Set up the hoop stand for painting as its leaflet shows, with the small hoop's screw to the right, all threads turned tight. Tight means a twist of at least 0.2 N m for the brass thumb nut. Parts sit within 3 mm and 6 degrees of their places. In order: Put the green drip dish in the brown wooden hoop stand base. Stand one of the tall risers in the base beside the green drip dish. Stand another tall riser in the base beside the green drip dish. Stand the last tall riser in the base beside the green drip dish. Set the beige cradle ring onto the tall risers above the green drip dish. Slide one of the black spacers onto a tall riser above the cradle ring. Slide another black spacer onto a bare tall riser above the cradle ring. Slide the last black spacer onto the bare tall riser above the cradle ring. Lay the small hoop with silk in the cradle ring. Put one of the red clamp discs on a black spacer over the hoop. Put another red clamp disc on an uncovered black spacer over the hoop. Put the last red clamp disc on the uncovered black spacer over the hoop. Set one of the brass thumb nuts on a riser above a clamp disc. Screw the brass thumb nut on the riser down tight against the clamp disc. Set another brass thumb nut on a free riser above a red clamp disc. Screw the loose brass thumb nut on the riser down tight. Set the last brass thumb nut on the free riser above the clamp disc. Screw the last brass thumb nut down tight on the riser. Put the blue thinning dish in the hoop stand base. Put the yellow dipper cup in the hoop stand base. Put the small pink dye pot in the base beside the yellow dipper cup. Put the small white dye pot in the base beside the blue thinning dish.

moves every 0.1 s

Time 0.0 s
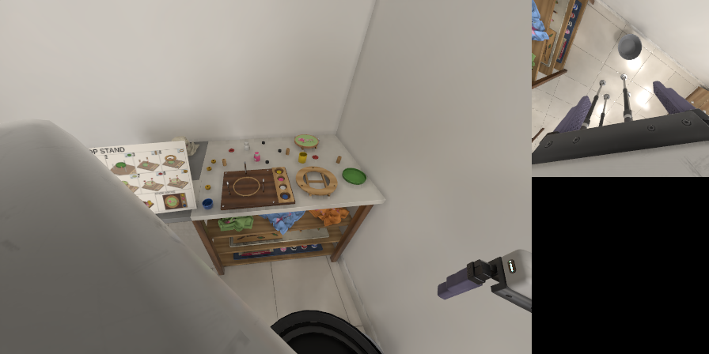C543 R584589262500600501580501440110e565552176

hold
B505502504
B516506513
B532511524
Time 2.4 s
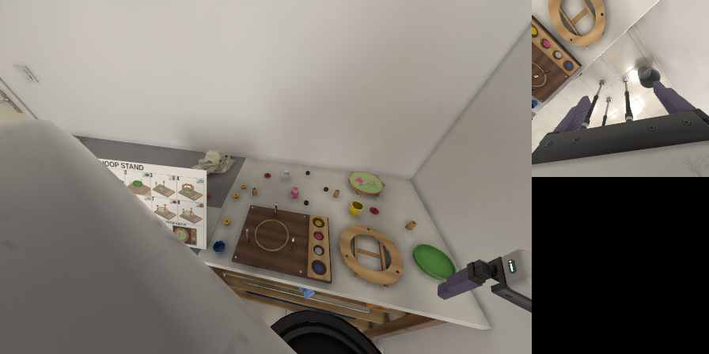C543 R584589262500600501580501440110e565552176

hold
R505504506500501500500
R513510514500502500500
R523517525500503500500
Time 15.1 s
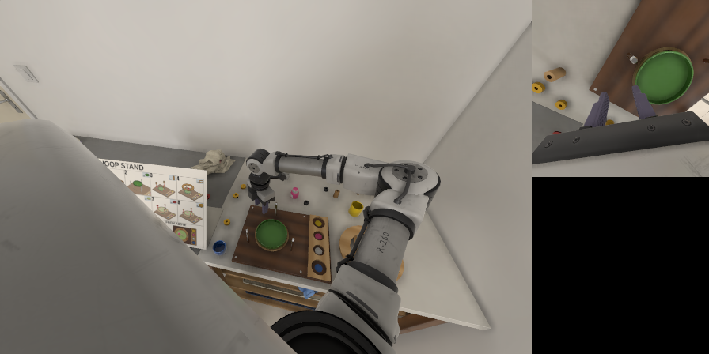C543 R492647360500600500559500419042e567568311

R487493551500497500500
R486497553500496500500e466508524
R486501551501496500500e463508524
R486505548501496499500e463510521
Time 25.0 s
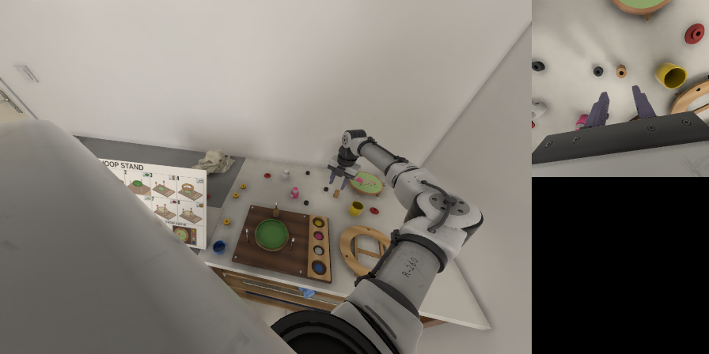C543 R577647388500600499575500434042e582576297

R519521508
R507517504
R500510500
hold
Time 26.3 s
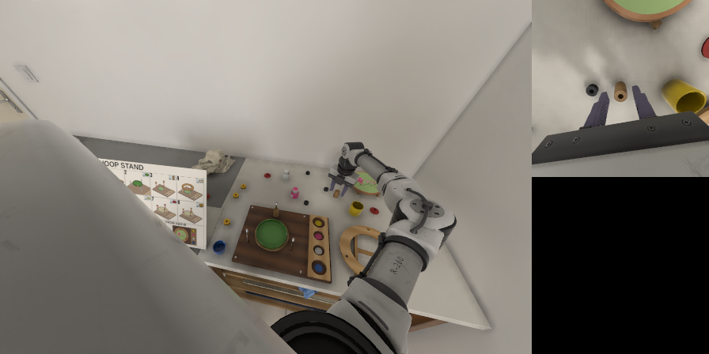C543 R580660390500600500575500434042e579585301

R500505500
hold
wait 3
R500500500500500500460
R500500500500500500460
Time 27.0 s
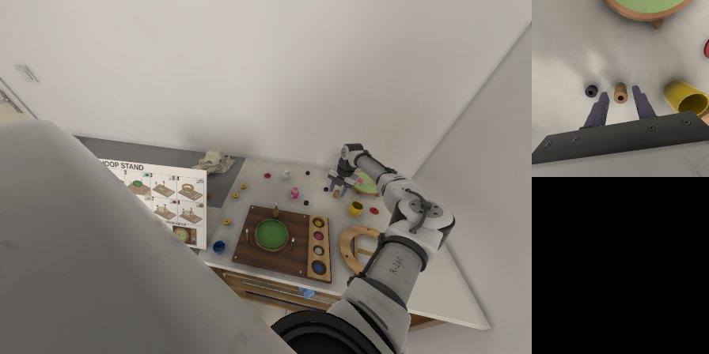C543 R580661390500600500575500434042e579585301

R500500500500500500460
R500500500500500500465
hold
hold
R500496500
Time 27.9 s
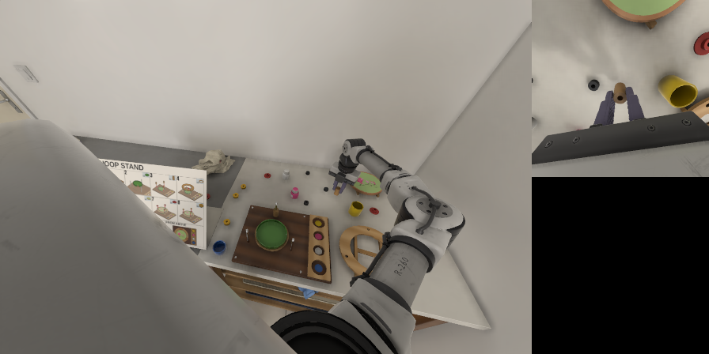C543 R580656389500600500575500434021e581581299

R477471475e515477478
R471475468e516475473
R468479463
R466482462
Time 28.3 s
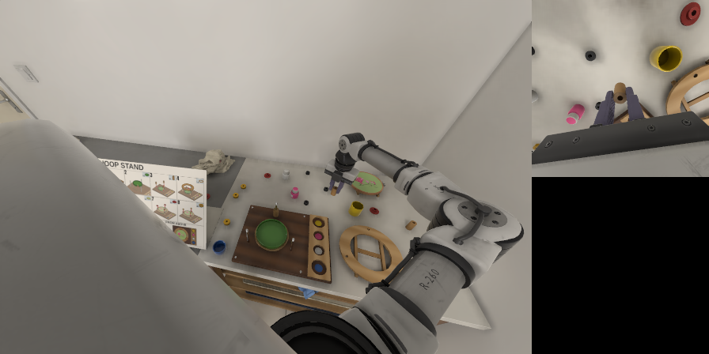C543 R570644379501600500575500434021e587572288

R465486461e511485475
R464488461e509484476
R464488461e507485479
R464488461e506486480
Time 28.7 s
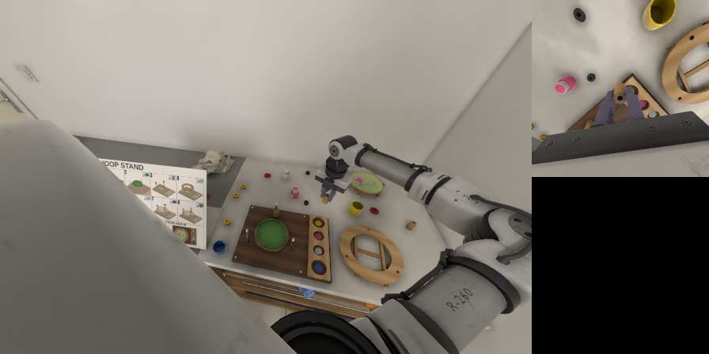C543 R555637361501600501575500434021e592566279

R465489461e504488483
R464489461e503488484
R464489461e502487485
R464488461e501486487
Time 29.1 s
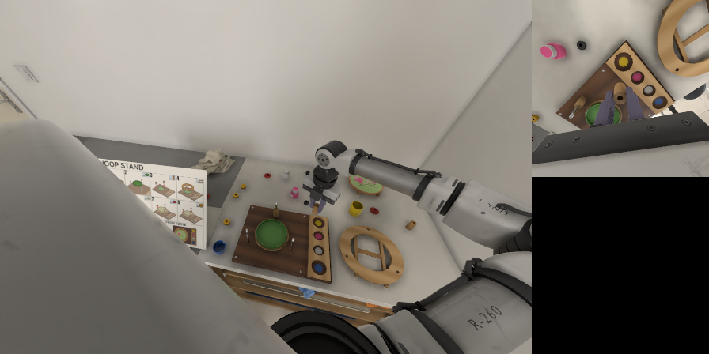C543 R541633345501600501575500434021e593560272

R464489461e500487489
R464490461e499488492
R465494462e498490495
R470499467e499494498
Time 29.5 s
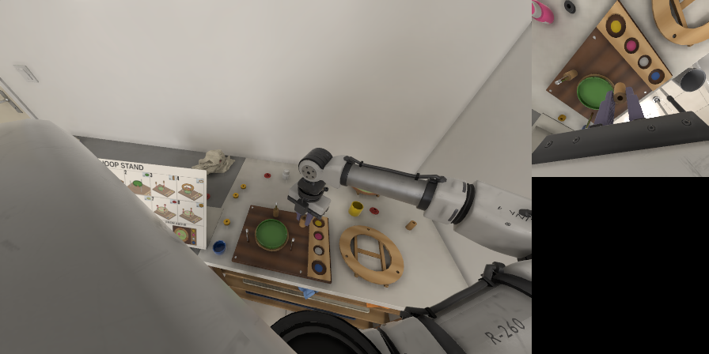C543 R527629329501600500575500434021e593555268

R477508475e499499502
R485512484e500502504
R493514493e501504504
R498511498
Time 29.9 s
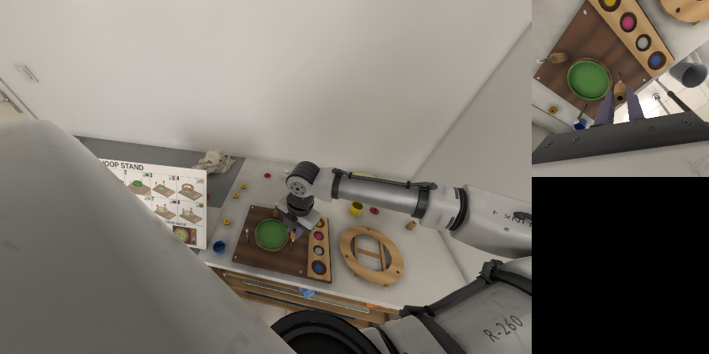C543 R520633321500600500575500434021e592555269

hold
hold
hold
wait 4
R501501500
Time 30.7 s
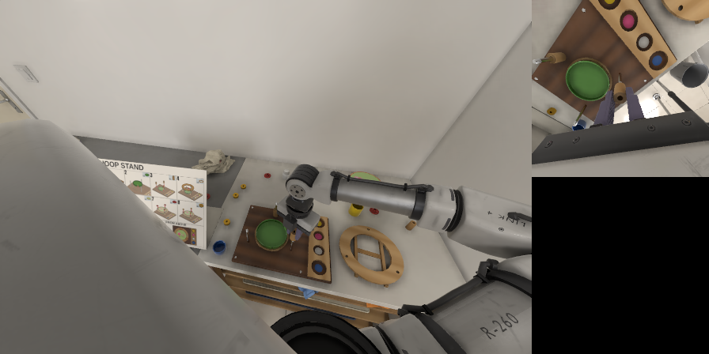C543 R520634321500600500575500434021e592556270

R501502501
R501503501
R501504500
R501504500
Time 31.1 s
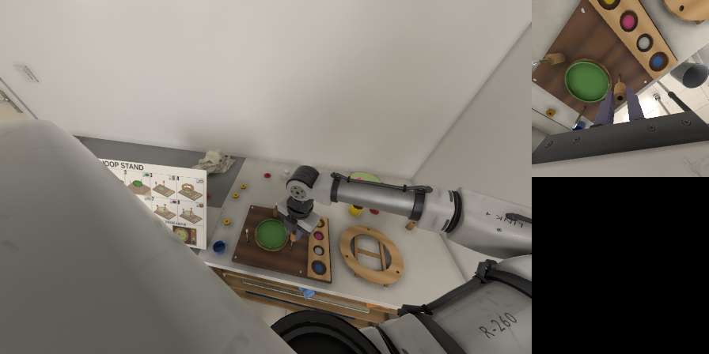C543 R521635321500600500575500434021e593556270

R500504500
R500505500
R500505500
R500504500
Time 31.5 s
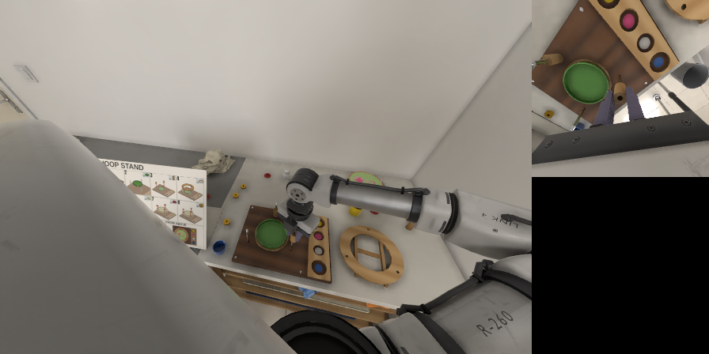C543 R521637321500600500575500434021e593558270

hold
hold
hold
R500507500
R500516500
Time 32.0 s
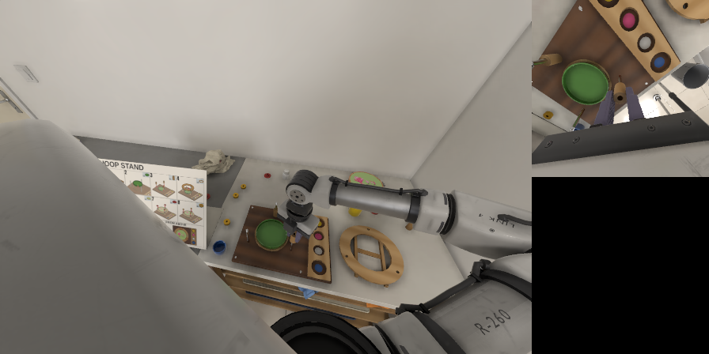C543 R521639321500600500575500434021e593558271

R500530500
R500538500e501517510
R500536500e500515510
R500528500
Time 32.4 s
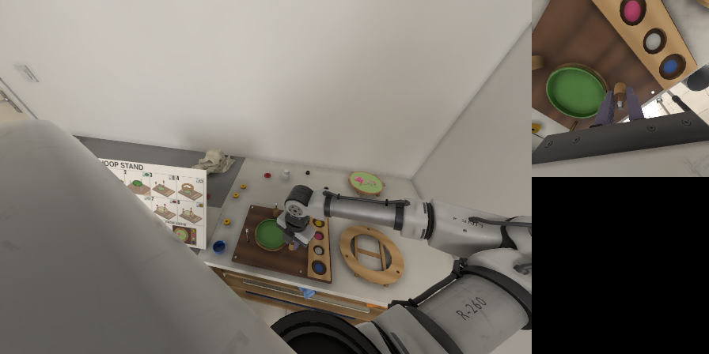C543 R521653321500600500575500434021e593564274

R500518500
R500511500500500500515
hold
hold
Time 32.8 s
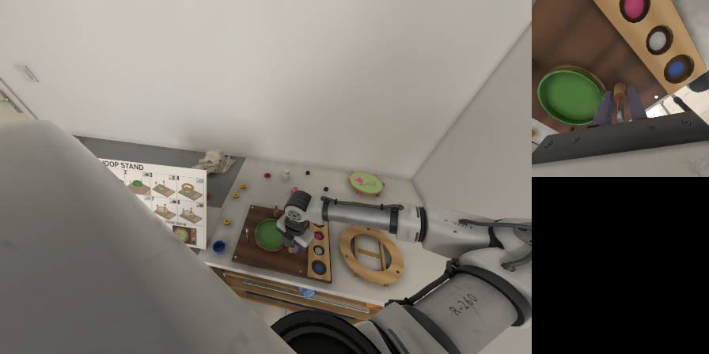C543 R521656321500600500575500434026e593567276

hold
R500500500
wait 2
R500491500
R500479500
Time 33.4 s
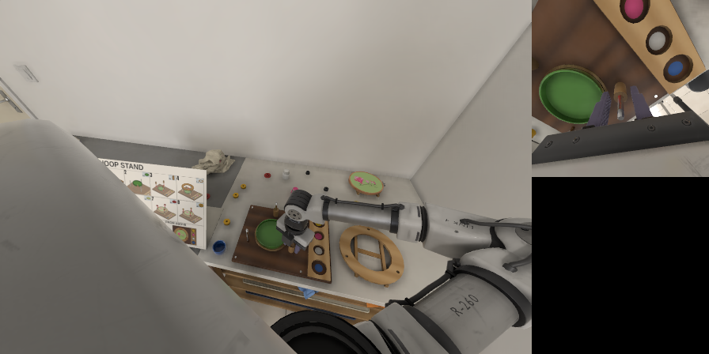C543 R521654321500600500575500434036e593567275

R500465500
R500457500500500500506e499477488
R505461501e501477484
R512470502e502483481
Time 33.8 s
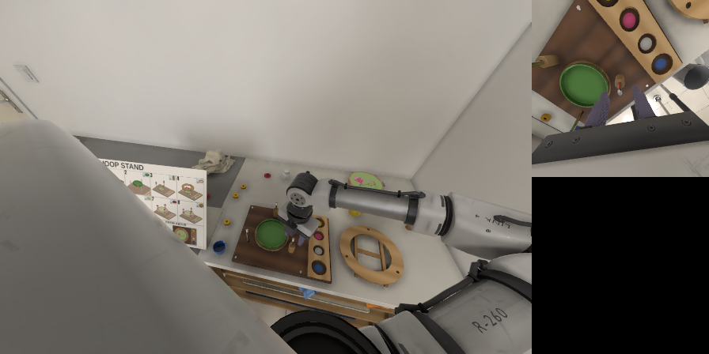C543 R522639322500600500575500434042e593559271

R530482506e506493473
R545490509e509500466
R555497511e509505466
R557501511e508507469
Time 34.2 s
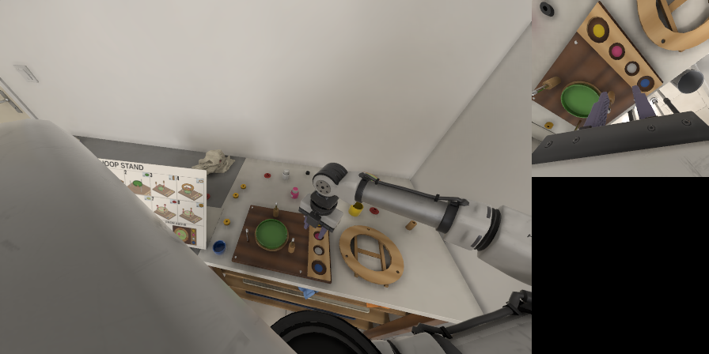C543 R540636326500600500575500434042e596558259

R557504511e506508474
R557505511e505508478
R557505511e504509482
R557504511e503508487
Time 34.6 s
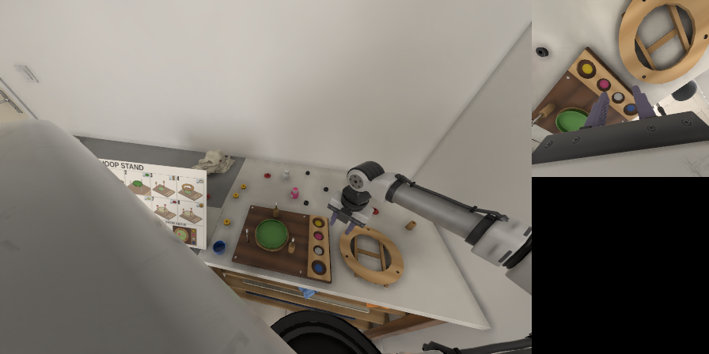C543 R560637330500600500575500434042e598562249

R557504511500501500500e502508491
R557504511e502508495
R557505511e502509499
R557504512e502509502
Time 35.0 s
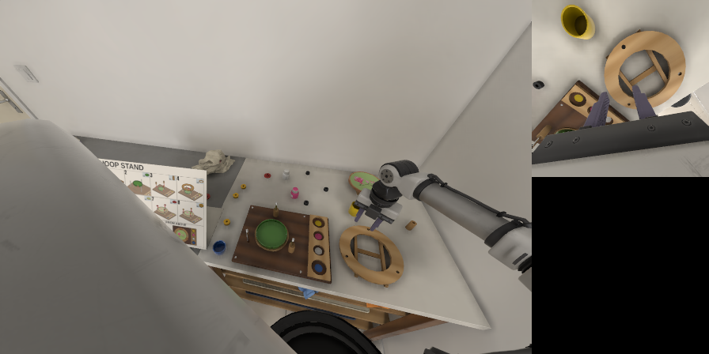C543 R586639335499600500574500433042e599565247

R556505512e501508507
R556505511
R556504511
R557503512
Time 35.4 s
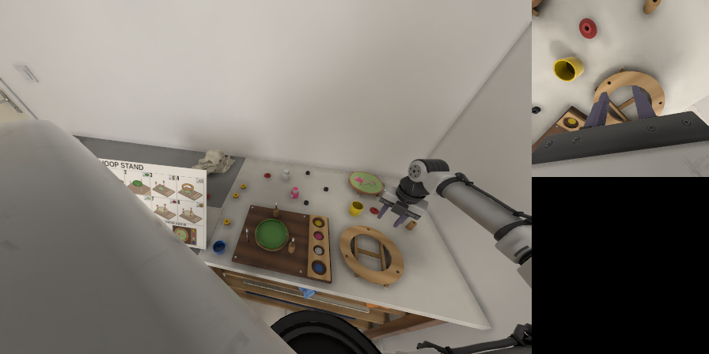C543 R609641340499600500574500433042e600569250

R557504512
R556505512e498510525
R556507512e496510529
R554509512
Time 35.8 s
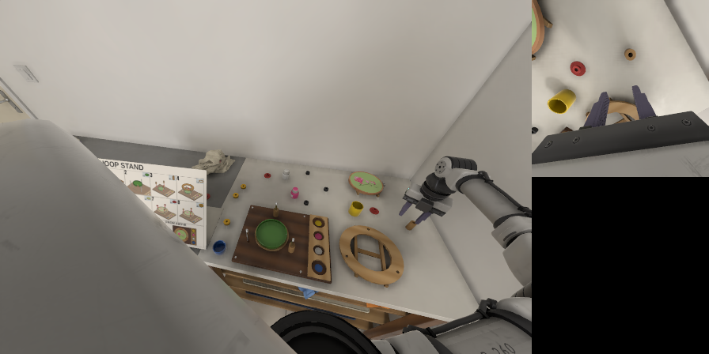C543 R632644345499600500574501433042e599574260

R545515510
R534519508
R519520505
R507517503
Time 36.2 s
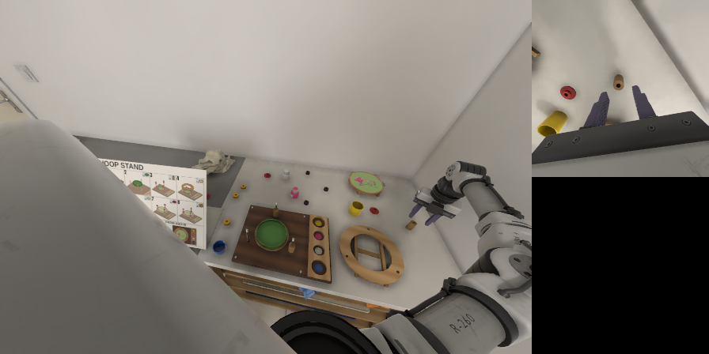C543 R644651348499600500574500433042e596582271

R500509502
hold
R500500501
hold
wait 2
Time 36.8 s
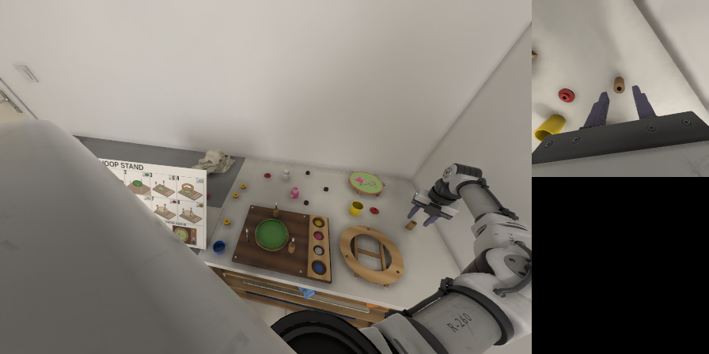C543 R644653348500600500574500433042e596583271

R500506501
R500512502
R500517502
R500517501
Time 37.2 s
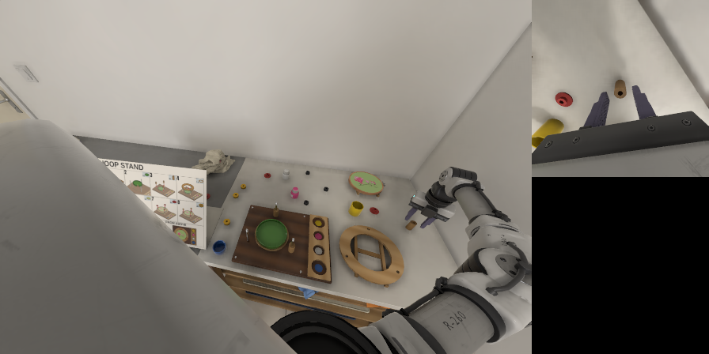C543 R644658349500600500574500433042e596585272

R500514501
R500510501
Re499498501
hold
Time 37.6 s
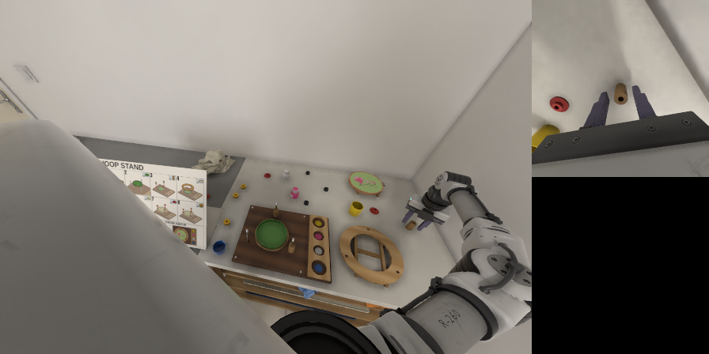C543 R644662349500600500574500433042e595588273

hold
hold
hold
R500500500500499500460
R500500500500499500460
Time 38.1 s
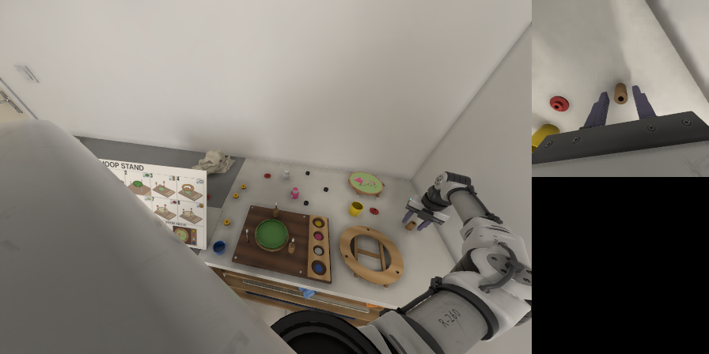C543 R644662349500600500575500434042e595587273

R500500500500500500460
hold
hold
R500500500500500500474
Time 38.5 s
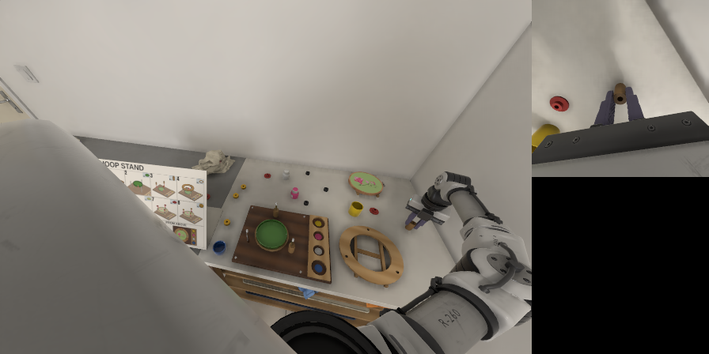C543 R644662349500600500575500433020e595587273

hold
hold
R500495500
R499486500
R493476499
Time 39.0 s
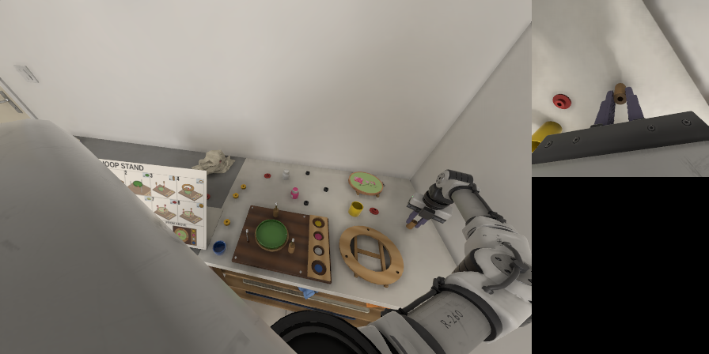C543 R643658349500600500575500433019e596586273

R481468498
R468468496
R456473495e507476473
R448481494e505479473
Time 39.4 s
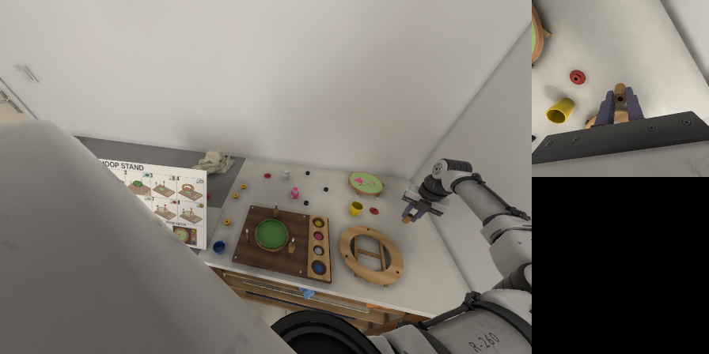C543 R630646347501600500575500433019e598578264

R443486494e503481476
R442489494e502486481
R442491494e501488486
R443493494e500489489
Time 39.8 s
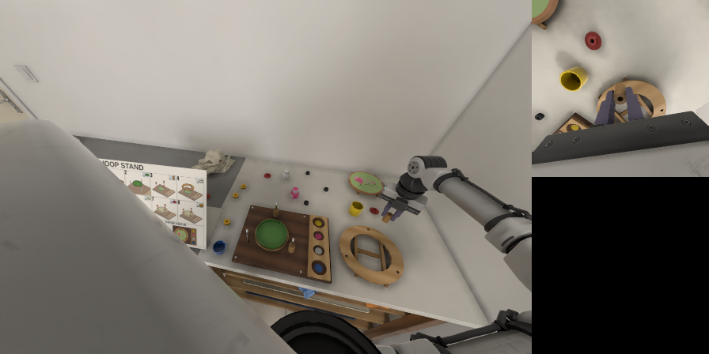C543 R607641344501600500575500433019e599571255

R443494494e499488493
R442494495e498488498
R442493495
R442493495
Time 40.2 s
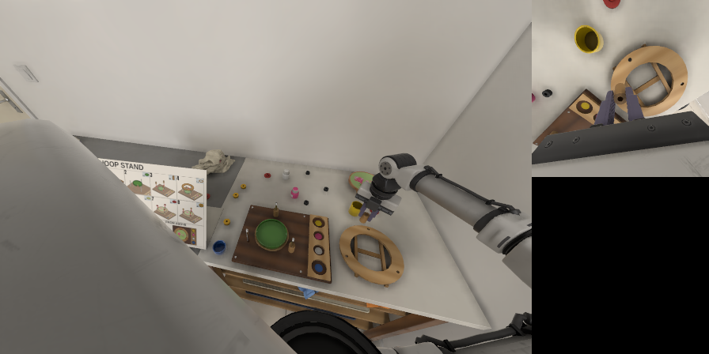C543 R584638342501600500575500433019e599566253

R443493494
R442493494e497490509
R442492494e495488514
R443492495e495489516
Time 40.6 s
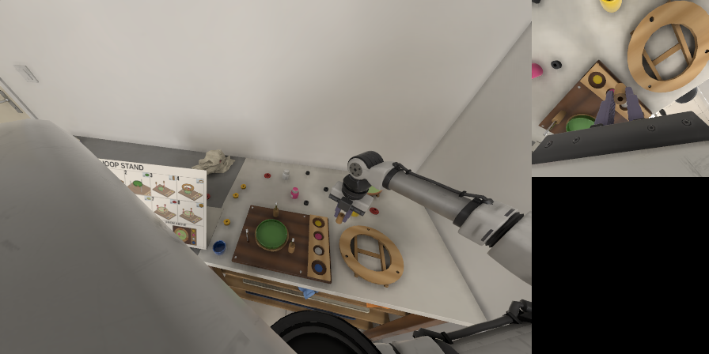C543 R560635339500600500575500433019e597562256

R443493495e494491519
R443493495e493491523
R443493495e491490526
R443492495
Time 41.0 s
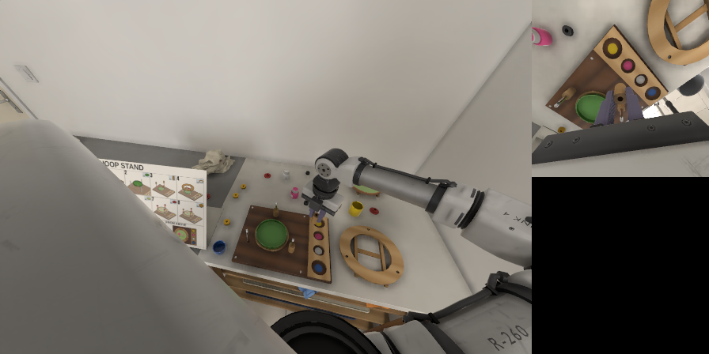C543 R537632336500600500575500433019e594558265

R443492494
R443492494
R443493495
R442493495e482507542
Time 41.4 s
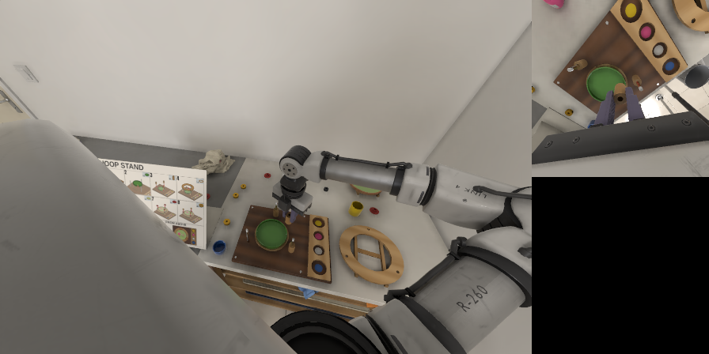C543 R514629333500600500575499433019e588555279

R443493495e480508542
R443494494
R443496494
R448501495501500501500
